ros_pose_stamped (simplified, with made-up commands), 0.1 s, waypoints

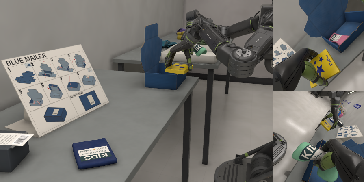R 438 -51 168, 0 0 -100, 0 100 0, 6, tips 15 28 125, 21 47 125, 4 50 125, -12 47 121, -27 49 110. L 435 256 153, 1 1 -100, -98 21 0, 91, tips 15 8 124, 21 -99 126, 4 -98 125, -12 -97 122, -28 -95 107. Base. Camera 131 1619 466, 34 -89 -30, -94 -35 -1
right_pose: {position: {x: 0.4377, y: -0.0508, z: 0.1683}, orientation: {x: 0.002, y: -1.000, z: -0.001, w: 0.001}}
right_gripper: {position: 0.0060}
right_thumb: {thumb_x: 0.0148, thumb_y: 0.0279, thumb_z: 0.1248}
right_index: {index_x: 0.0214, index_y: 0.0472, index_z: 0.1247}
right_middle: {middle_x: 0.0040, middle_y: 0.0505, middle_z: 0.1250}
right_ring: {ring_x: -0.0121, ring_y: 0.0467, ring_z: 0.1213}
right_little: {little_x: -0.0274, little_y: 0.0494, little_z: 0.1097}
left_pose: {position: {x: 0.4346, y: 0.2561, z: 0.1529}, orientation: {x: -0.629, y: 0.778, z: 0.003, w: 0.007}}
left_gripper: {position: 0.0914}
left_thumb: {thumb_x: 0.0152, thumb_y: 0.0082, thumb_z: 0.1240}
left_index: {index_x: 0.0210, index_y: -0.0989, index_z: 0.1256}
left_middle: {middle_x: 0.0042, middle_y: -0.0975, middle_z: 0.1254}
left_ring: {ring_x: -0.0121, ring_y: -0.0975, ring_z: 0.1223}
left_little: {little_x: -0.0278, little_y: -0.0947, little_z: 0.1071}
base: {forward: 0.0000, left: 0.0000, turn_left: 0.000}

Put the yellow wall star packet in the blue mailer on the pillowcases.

right_pose: {position: {x: 0.4382, y: -0.0486, z: 0.1683}, orientation: {x: -0.001, y: -1.000, z: 0.000, w: 0.000}}
right_gripper: {position: 0.0024}
right_thumb: {thumb_x: 0.0149, thumb_y: 0.0302, thumb_z: 0.1244}
right_index: {index_x: 0.0213, index_y: 0.0464, index_z: 0.1247}
right_middle: {middle_x: 0.0040, middle_y: 0.0500, middle_z: 0.1244}
right_ring: {ring_x: -0.0121, ring_y: 0.0468, ring_z: 0.1214}
right_little: {little_x: -0.0271, little_y: 0.0490, little_z: 0.1096}
left_pose: {position: {x: 0.4351, y: 0.2584, z: 0.1522}, orientation: {x: -0.631, y: 0.776, z: 0.003, w: 0.005}}
left_gripper: {position: 0.0764}
left_thumb: {thumb_x: 0.0141, thumb_y: -0.0012, thumb_z: 0.1261}
left_index: {index_x: 0.0212, index_y: -0.0972, index_z: 0.1260}
left_middle: {middle_x: 0.0040, middle_y: -0.0923, middle_z: 0.1251}
left_ring: {ring_x: -0.0124, ring_y: -0.0952, ring_z: 0.1222}
left_little: {little_x: -0.0280, little_y: -0.0961, little_z: 0.1063}
base: {forward: 0.0001, left: 0.0007, turn_left: 0.000}
